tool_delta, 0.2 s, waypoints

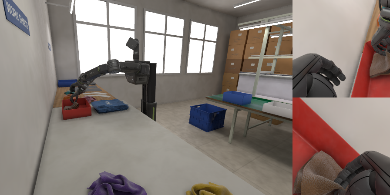R -763 438 1468, -8 100 -5, -86 -9 -50, 5, tips 8 32 103, 17 50 105, 4 51 105, -11 48 103, -23 46 92. L -637 281 1274, -24 97 9, 91 26 -33, 40, tips 13 -13 104, 18 -66 105, 3 -66 105, -11 -66 102, -23 -68 92. Base. Camera 514, 1 24 97, 100 -3 0

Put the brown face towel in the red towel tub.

R500484515502501500495t507518492i500490496m500493497r501496498l500500500 L500500500500500500501t500500500i500500500m500500500r500500500l500500500 B500500500
